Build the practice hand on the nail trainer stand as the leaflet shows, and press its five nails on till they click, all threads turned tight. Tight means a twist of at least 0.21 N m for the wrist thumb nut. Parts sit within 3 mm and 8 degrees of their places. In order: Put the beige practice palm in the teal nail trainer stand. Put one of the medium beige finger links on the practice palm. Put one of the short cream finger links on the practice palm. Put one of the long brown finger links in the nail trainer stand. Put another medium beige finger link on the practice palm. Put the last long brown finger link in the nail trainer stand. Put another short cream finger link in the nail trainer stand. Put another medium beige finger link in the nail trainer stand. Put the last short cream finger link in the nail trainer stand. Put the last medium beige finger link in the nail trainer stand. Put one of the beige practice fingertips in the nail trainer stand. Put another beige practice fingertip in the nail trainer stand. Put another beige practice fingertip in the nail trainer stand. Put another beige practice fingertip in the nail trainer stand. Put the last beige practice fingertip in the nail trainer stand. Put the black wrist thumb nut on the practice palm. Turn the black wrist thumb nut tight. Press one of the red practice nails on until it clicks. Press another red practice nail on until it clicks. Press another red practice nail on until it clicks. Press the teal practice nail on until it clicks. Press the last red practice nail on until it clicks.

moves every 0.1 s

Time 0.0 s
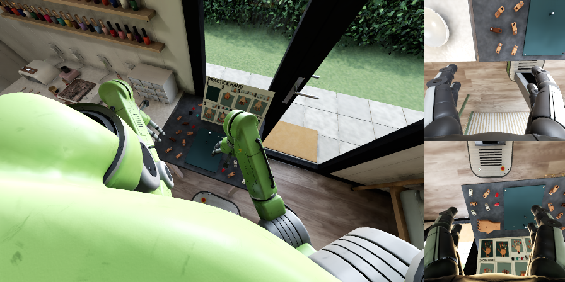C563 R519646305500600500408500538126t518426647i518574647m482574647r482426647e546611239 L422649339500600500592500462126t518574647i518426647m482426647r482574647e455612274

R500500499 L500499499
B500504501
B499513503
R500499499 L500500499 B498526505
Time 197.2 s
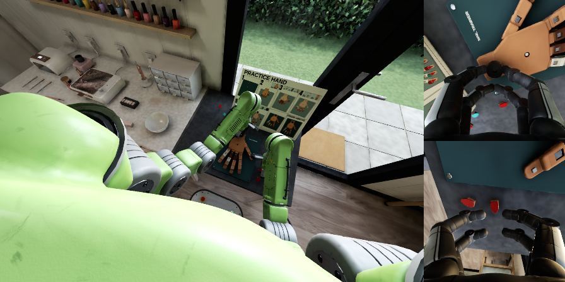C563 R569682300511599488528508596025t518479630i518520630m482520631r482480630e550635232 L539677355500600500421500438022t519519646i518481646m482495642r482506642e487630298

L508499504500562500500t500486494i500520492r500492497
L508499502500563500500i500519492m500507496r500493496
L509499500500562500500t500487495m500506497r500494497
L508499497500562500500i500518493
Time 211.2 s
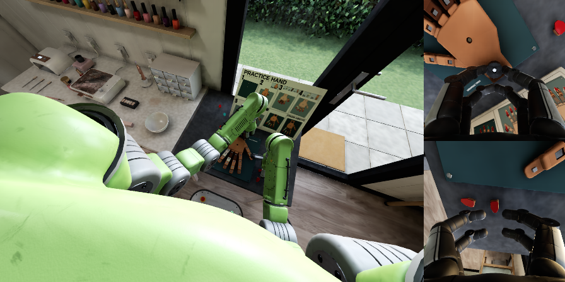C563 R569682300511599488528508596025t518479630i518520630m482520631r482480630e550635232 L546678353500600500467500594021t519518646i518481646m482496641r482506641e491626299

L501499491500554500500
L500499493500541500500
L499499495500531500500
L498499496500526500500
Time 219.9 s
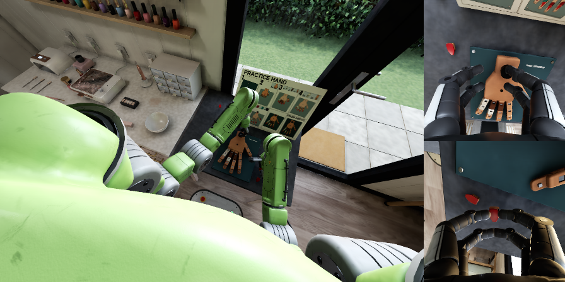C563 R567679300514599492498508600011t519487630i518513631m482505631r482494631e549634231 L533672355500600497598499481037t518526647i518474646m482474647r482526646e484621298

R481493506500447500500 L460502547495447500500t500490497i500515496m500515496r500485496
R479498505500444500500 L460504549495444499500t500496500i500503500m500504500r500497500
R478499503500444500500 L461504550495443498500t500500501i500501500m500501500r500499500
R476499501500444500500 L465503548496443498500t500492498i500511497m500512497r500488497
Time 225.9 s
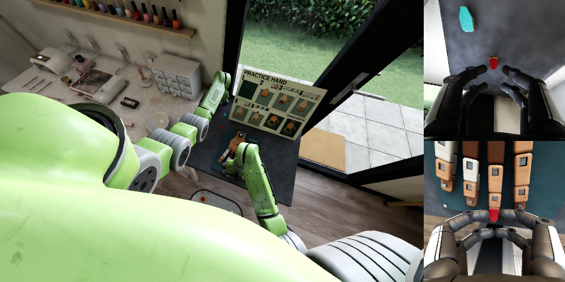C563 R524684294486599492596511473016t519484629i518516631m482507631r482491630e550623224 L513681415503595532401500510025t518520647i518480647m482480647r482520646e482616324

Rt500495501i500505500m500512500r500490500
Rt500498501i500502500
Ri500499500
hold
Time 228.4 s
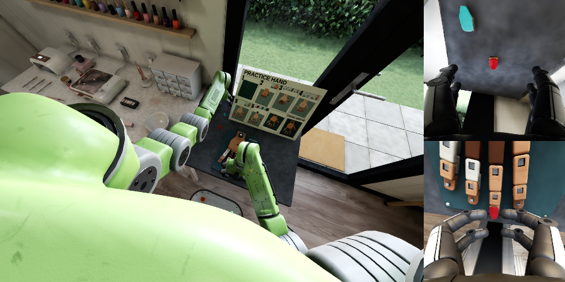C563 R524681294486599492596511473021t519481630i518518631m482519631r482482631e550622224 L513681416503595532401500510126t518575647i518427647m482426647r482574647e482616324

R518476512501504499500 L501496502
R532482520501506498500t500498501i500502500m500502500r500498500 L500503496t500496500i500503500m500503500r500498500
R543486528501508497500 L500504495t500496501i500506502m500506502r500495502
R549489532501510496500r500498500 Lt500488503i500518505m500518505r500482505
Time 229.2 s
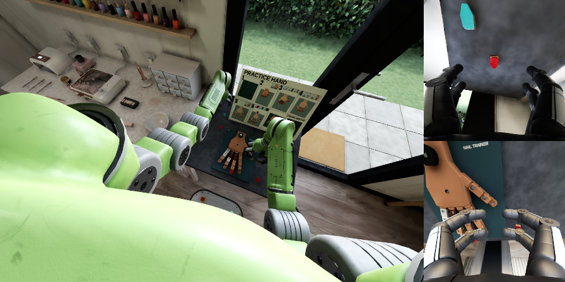C563 R557670316492600497587506452025t519479631i518520631m482520631r482480631e551617242 L514681416503595532401500510111t518564647i518437647m482437647r482564647e482615324

R551491533502510494500 Lt500501499i500499499m500500499r500501499
R548491532501510495500 Lt500498499i500503499m500503499r500498499
R541493528501509496500 Lt500492499i500507499m500507499r500493499
R534496523501507496500 Lt500489500i500510500m500511500r500490500
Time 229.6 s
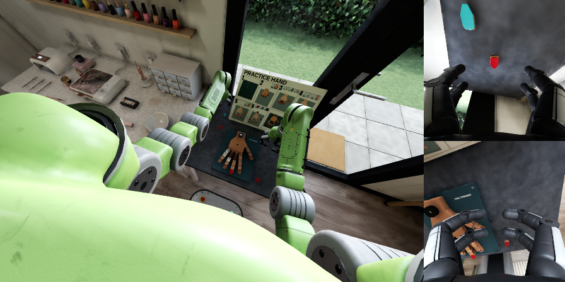C563 R577666329497600499580502440025t519479631i518520631m482520631r482480631e557614256 L514681416503595532401500510101t518559646i518442647m482442647r482559647e482615324

R524501515501505497500 Lt500490500i500511500m500511500r500489500
R514504509501503498500 Lt500493500i500504500m500505500r500496500
R506503503 Lt500495500i500504500m500504500r500496500
Lt500502501i500507500m500508500r500493500
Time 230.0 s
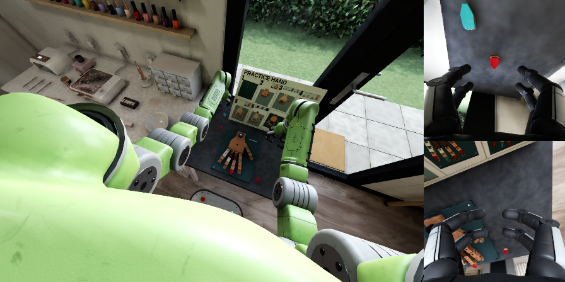C564 R584667334500600499577500436025t519479631i518520631m482520631r482480631e560614261 L514681415503595532401500510082t518548646i518451647m482452647r482550647e482616324

R500500499501500499500 Lt500492501i500523498m500523498r500477498
Lt500499500i500501500m500499500r500499500
Lt500499499i500494500
Lt500502499i500495496m500494496r500504496
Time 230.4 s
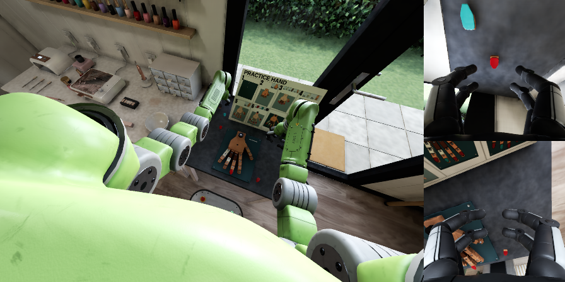C563 R584668334500600500577500436025t519479631i518520631m482520631r482480631e560614261 L514681416503595532401500510072t518546647i518458647m482458647r482542647e482615324

Lt500495495i500507488m500507488r500493488
Lt500490491i500512485m500512485r500488485
Lt500488487i500511489m500511489r500490489
Lt500489488i500510494m500510494r500490494
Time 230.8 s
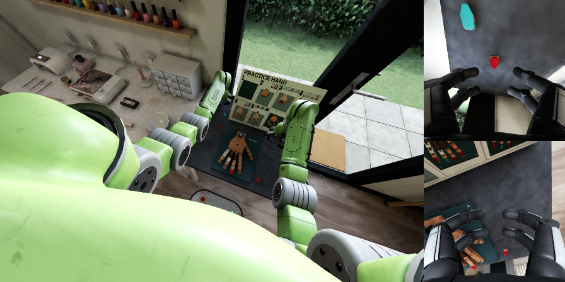C563 R584668334500600500577500436025t519479631i518520631m482520631r482480631e560614261 L514681415503595532401500510051t518536638i518469632m482469632r482531633e482615324

Lt500492493i500510498m500510498r500490498
Lt500495497i500506499m500506499r500494499
Lt500495500i500505500m500505500r500495500
Lt500494500
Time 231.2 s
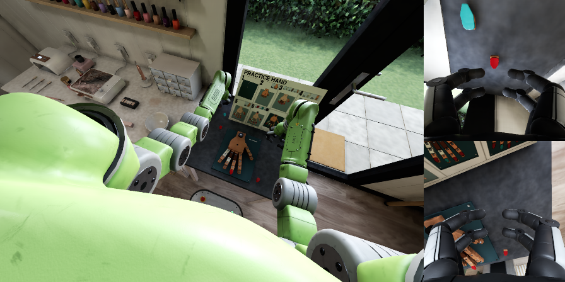C563 R584668334500600500577500436025t519479631i518520631m482520631r482480631e560614261 L514681415503595532401500510034t518527631i518478630m482477630r482523631e482615324

Lt500494500
Lt500497499i500502499m500502499r500498499
Lt500496498i500506497m500506497r500494497
Lt500501500i500501500m500501500r500499500
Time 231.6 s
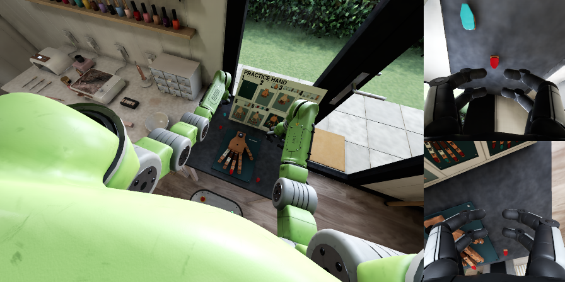C563 R584668334500600500577500436025t519479631i518520631m482520631r482480631e560614261 L514681415503595532401500510024t518521630i518481630m482481630r482519630e482615324

Lt500498500i500504499m500504499r500496499
Lt500500501i500497501m500497501r500503501
Li500497501
Lm500497501r500503501
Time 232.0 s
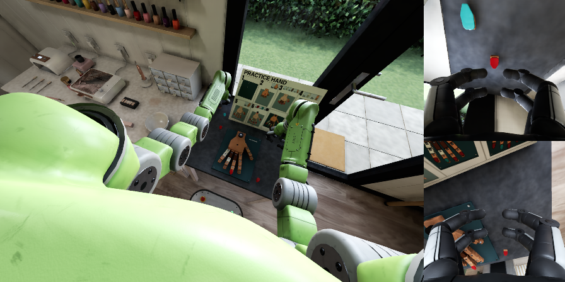C563 R584668334500600500577500436025t519479631i518520631m482520631r482480631e560614261 L514681415503595532401500510024t518521630i518480630m482480630r482520630e482615324

hold
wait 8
L500500499
L500508498
L500515498501499500500t500496500i500502500m500502500r500497500
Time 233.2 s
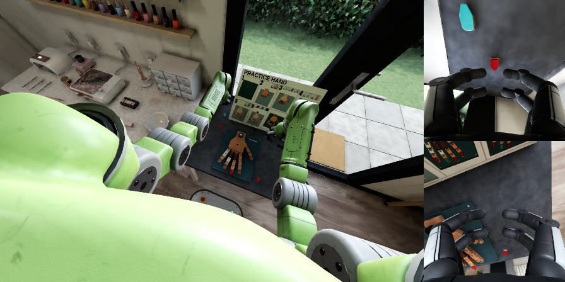C563 R584668334500600500577500436025t519479631i518520631m482520631r482480631e560614261 L514683415503595532400500510025t518520631i518480630m482480630r482520630e482615324

L500516498t500494500i500505500m500505500r500495500
L500512499
Lt500497500i500505500m500505500r500495500
Lt500498500i500505500m500505500r500495500
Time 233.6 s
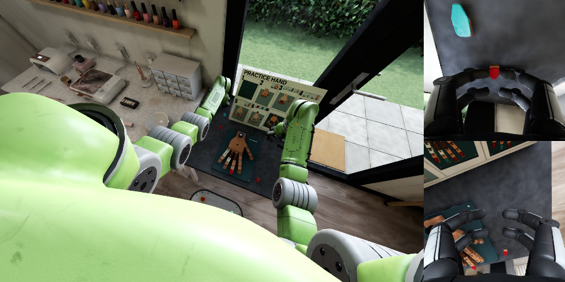C564 R584668334500600500577500436025t519479631i518520631m482520631r482480631e560614261 L514688415503594533400500509014t518515631i518485630m482485630r482515630e482615324

L499499498t500498500i500505500m500505500r500495500
Lt500502500i500499500m500505500r500495500
Lm500505500r500495500
Lm500505500r500495500
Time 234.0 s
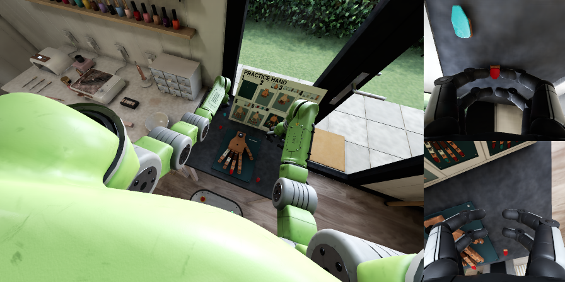C563 R584668334500600500577500436025t519479631i518520631m482520631r482480631e560614261 L514688415503594533400500509016t518516631i518485631m482491630r482509631e482616324

Lm500505500r500495500
Lt500497499i500502499m500501499r500499499
Lt500493497i500508496m500505496r500494496
Lt500494500i500505500m500503500r500497500
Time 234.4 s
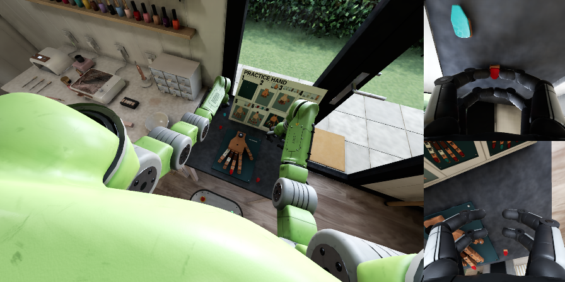C563 R584668334500600500577500436025t519479631i518520631m482520631r482480631e560614261 L514688415503594533400500509011t518514630i518486630m482493629r482506630e482616324

Lt500498500i500502499m500503499r500497499
Lt500496497i500507496m500507496r500493496
L499498500t500493495i500512493m500512492r500488492
L498488502
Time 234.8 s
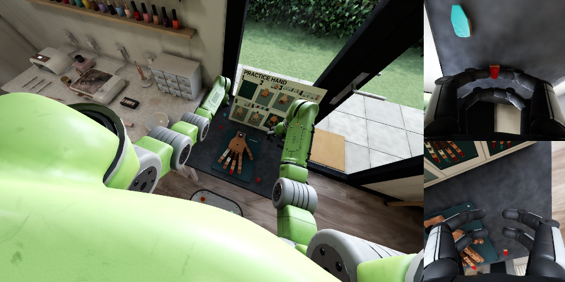C563 R584668334500600500577500436025t519479631i518520631m482520631r482480631e560614261 L514687415503594533400500509011t518513630i518486630m482494630r482506630e482616324

L496476503500502500500t500492496i500513494m500512493r500488493
L493467493500513500500m500512493r500488493
L491466480500526500500
L491476463499540500500
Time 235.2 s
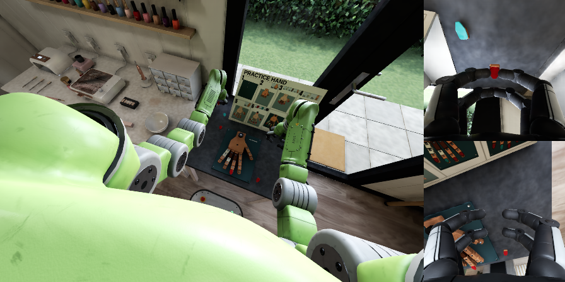C564 R584668334500600500577500436025t519479631i518520631m482520631r482480631e560614260 L511675411511594531406500533010t518513630i518487631m482495630r482505630e478620320

L492486451499549500500
L495494442500554500500
L500496439500555500500
L510497435499555500500
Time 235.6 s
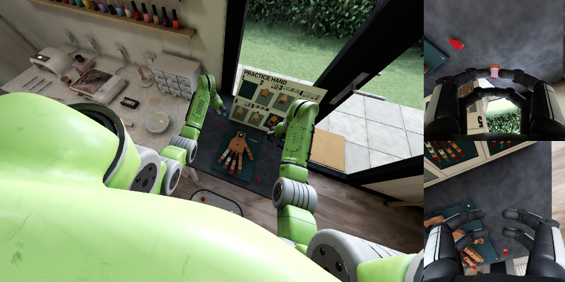C563 R584668334500600500577500436025t519479631i518520631m482520631r482480631e560614261 L511672388529594517453499588010t518513630i518487631m482495630r482505630e471629306

L518498434499553500500
L526499434499549500500
L530499436499545500500
L534499438499541500500
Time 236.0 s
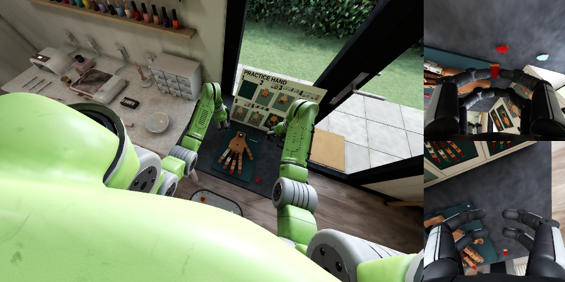C563 R584668334500600500577500436025t519479631i518520631m482520631r482480631e560614261 L521671361532594496518498598010t518513631i518487631m482495630r482505630e470631296

L537499440498538500500
L539499443498535500500
L540500445499533500500
L540501445499533500500
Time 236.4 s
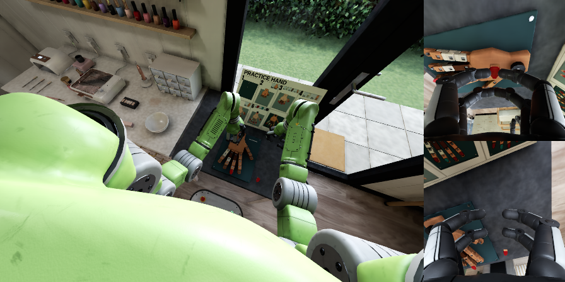C563 R584668334500600500577500436025t519479631i518520631m482520631r482480631e560614261 L536672338526595480562499579010t518513631i518487631m482495630r482505630e475631290

L540500446499532500500
L539500448499531499500
L537502451499529499500
L530507459499524499500
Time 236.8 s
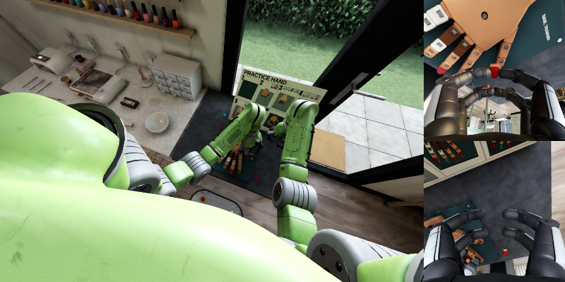C563 R584668334500600500577500436025t519479631i518520631m482520631r482480631e560614261 L552672317515594471589500546010t518513631i518487631m482495630r482505630e482629288

L523513468500519499500
L512517482500511499500
L504517493
L499511499
